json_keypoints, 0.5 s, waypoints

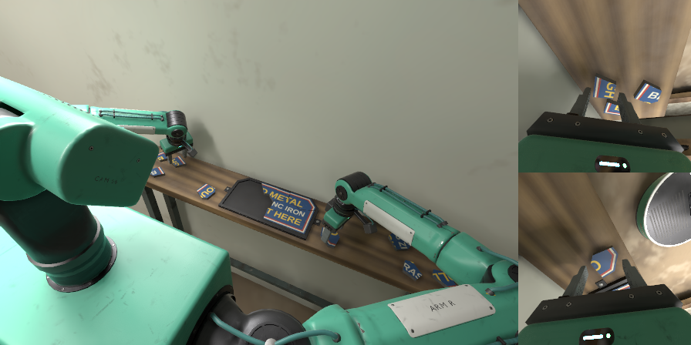R 558 -259 42, 4 9 -100, -93 38 0, 66. L 641 393 40, 16 31 -94, -88 47 0, 51. Base. Camera -25 -283 780, 67 32 -68, 43 -90 0
{"right": {"points": [553.4, -269.8, 160.9, 597.6, -275.0, 41.4, 517.8, -242.5, 41.6]}, "left": {"points": [621.7, 355.7, 152.3, 609.9, 409.5, 39.9, 673.0, 376.1, 40.0]}, "base": [0.0, 0.0, 0.000]}

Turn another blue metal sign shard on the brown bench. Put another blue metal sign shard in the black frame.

{"right": {"points": [555.3, -268.9, 157.7, 597.9, -258.7, 38.0, 511.7, -260.6, 38.1]}, "left": {"points": [621.4, 355.7, 151.2, 609.9, 409.5, 38.8, 672.8, 375.9, 38.9]}, "base": [0.0, -0.1, 0.000]}
